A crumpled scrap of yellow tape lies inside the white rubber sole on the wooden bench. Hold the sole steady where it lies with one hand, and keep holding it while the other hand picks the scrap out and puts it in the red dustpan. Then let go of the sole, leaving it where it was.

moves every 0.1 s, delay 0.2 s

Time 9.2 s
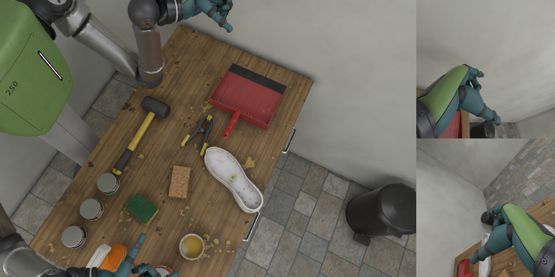C570 R476689248570514569564529429072t515488623i516605624m506544574r490540566l479539560e362729253 L523645390592519466466496406072t515512623i516396624m506456582r490460575l478462577e456720390

Li500501500m500500495r500499495l501500494
R502500504t500506501i500495501 L500504495500502500500t500494501i500506501l500500498e498503505
R504501511499500500500t500511501i500489501 L501511486500504500500t500489501i500511501e495508514
R507501519498500501500t500511501i500489501 L502523479500508500500t500488501i500514498r500500499e490515529
R510502525497500501500t500512500i500488500 L503536474500513500500t500489499i499514492e484521546
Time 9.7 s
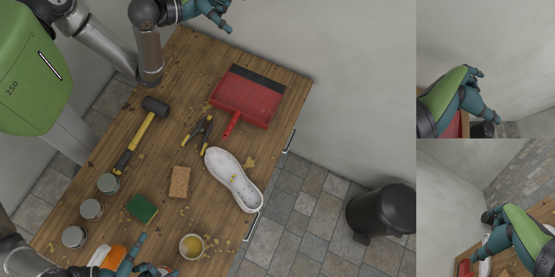C570 R477689250570515569564529429063t515494624i516599625m506544574r490540566l479539560e363729253 L523648387591519464464496407063t515506624i516401625m506456574r490459567l479461560e455722393

R514502530495500501500t500513500i500487500 L503543474500517500500t500489494i500514485e477522555
R517504534494500501500t500513500i500487500 L503547474500521500500t500487485i501512485e469523548
R520505536494500502500t500513500i500487500 L503547476500522500500t500489484i500503492e464521538
R522506535493500502500t500511500i500493500 L503545477500523500500t500496491i501502497e465516536
R524508533492500502500t500508500i500495500 L504544478500524500500t500498496i500499500e470510538
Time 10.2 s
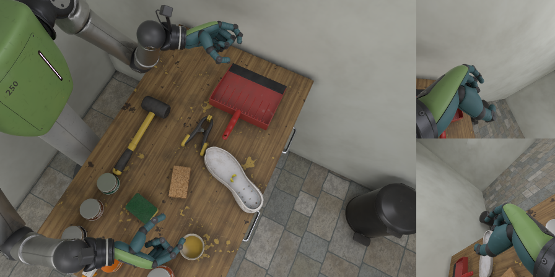C570 R485691266570523568563524426034t515513624i516580625m506544574r490540566l479539560e371732258 L525670371575519437436496423032t516486612i516423608m506456574r490460566l479461560e442734417

R526510531492500503500t500502500i500496500 L504544478500524500500t500495500i501506498m500500499r500500499l500500499e476503539
R529511529492500503500t500502500 L504543479502524502500t500498498i500501499m501500500l501500500e488495542
R530513526492500503500t500508499i500490499m500500499r500500499l500500499 L504539480506524503500t501493498i501506498m500500499l500500499e503485542
R531516522491501503500t500501500i499500500m501500500r500501500l500500499 L503535480511523503500t501487495i501511496m500500497r500500497l500499498e515478539
R532517519491501503500t501510498i501491498m500500499r500501499 L503533481514521503500t500501499i499498500m500500501r500500501l500500501e523473534
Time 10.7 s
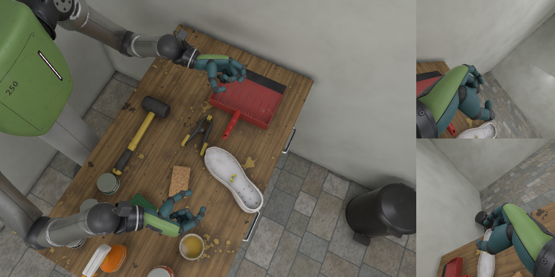C570 R500697283568536563563515424021t515521624i516572625m506544574r490540566l479539560e386732265 L526694358540524412409496458026t516481607i517425607m506456574r490460566l479461559e433733438

R533519515491501503500t500497500i500504500m500500501r500500501l500500501 L504532481516521503500i499494502r500500501l500500501
R534521511491501503500 L504531481518520502500m500500502
R533523507492501503500i499506501 L503529481519519500500
R532525504492501503500e519493506 L503529480519518499500
R531526501492502503500e517488496 L503529480519517498500
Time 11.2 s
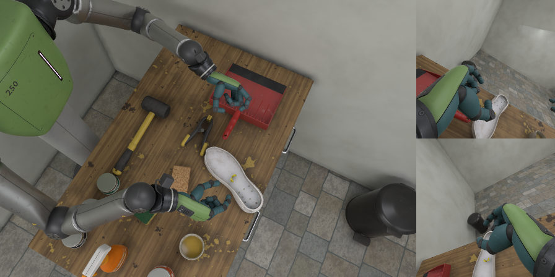C570 R518709290567550555561506421021t515522624i516572625m506544574r490540567l479539560e399730272 L526713348505552415400499493027t516482606i516424608m506456574r490460566l478461559e447719449

R531528498492502502500r500500499e517488496 L502529479520517497500
R529530495493502502500e515488497 L501529478521516496500
R526531494494502503500e515488496 L500529477521516494500
R522531492495501502500e513491499 L500530475520515493500
R519531491496501502500e510495505 L499531473520513492500
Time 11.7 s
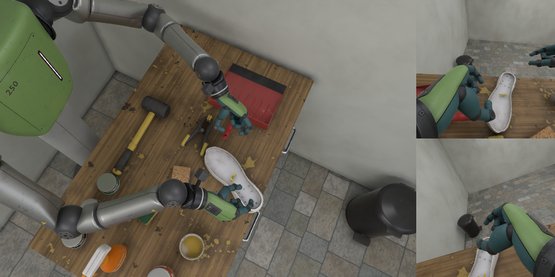C570 R534725288565561545558498419022t515521624i515573625m506544574r490540566l479539560e408723270 L526730337487580442403502524027t516482606i516424608m506456574r490460566l478461559e460712440

R515529492497501501500e508498507 L499531472518512491500
R511526493498501500500 L498531471516510490500
R507524494 L497529471515507491500
R505520495 L497524473512503493500
R503516496 L497519477508500494500
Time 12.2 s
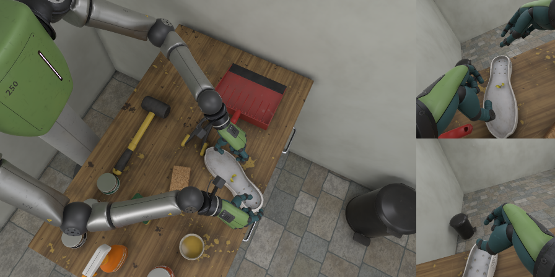C570 R542740284565564541557495418022t515521624i515573625m506544574r490540566l479539560e412722273 L526748323493596474411505545027t516482606i516424608m506456574r490460566l478461559e467711422

R502512497 L498514482505499496500
R501508498 L498508489503500498500
L499503495501500499500
hold
L500500500
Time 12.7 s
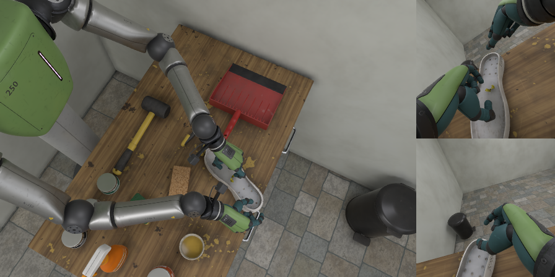C570 R543746282565564541557495418022t515521624i515573625m506544574r490540566l479539560e412722274 L525754315499599483411507546027t516482606i516424608m506456574r490460566l478461559e466713412

hold
R502504501t500504500i500496500
R505510503
R506516504i500496500
R506520504500499500500t500503500i500496500
R505522504t500503500i500496500
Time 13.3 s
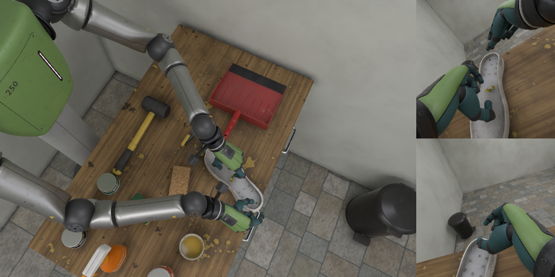C570 R544749283565564541557495418018t515524624i515570625m506544574r490540566l479539560e414722277 L525754315499599483411507546027t516482606i516424608m506456574r490460566l478461559e466713412

R503520502i500496500
R502516501t500503500i500496500
R501512500t500503500i500496500
R500508500t500503500i500496500
Rt500503500i500496500
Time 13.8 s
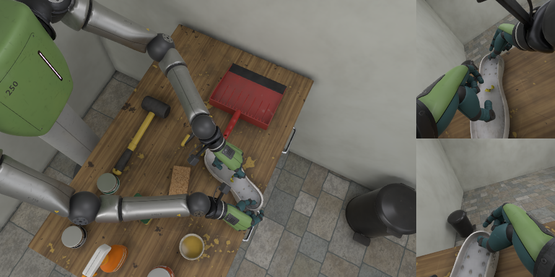C570 R546759285564564542558495419011t515528624i516565625m506544574r490540566l479539560e416722281 L525754315499599483411507546027t516482606i516424608m506456574r490460566l478461559e466713412

Rt499503500i500495500
Rt499503500i500495500
Rt499499500i500495500
Rt499501499i500498499 Li500501500
Rt500506499i501494498m500500498r500501498l500500498 L503503499t501496500i501505500
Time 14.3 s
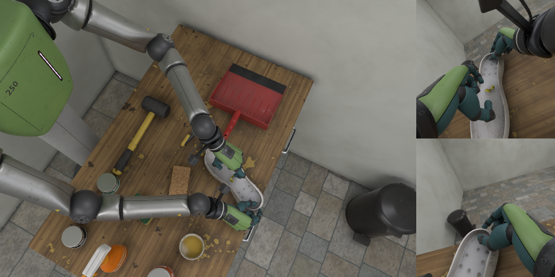C570 R546760285565564542558495419005t516531624i516559626m506544574r490540566l479539560e416722281 L525754315499599483411507546027t516482606i516424608m506456574r490460566l478461559e466713412

Rt500507498i501494497m500500497r500500497l501500497 L507506497500499500500
Ri501493498r500500497 L510511496500498500500t501496500i501505500
Rt499504499m500500497r500500497l501501497 L511515495500498500500i500503500
Rm500500497r500500497 L508517496500498500500t500498500
Rm500500497r500500497l500500498 L505516498i500501500
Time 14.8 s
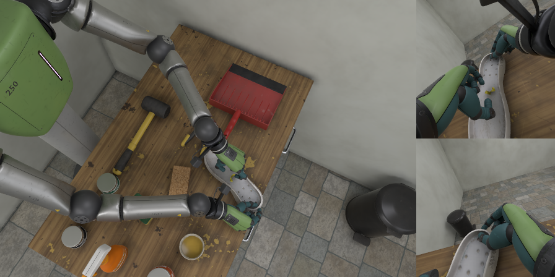C570 R546760285565564542558495419000t517536623i516556625m506544572r490540563l479539557e416722281 L528758314499599483411506544021t517478606i517429608m506456574r490460566l478461559e466713408

Ri501495498m500500497r500500497l500500498 L502514500t500501500i500501500
Rt499500500i501497499m500500497r500501498 L501511500t500497499i501505498m500500499r500500499l501500499
Rl500501499 L500508499t500498500i500501500m500501500r499500500l501500500
Rr499501500 Lt500496499i500503499m500500499r500500499l500500499
Rm500500501r499501501l500500501 Lt500500501i499498501m500500501r500500501l500500501
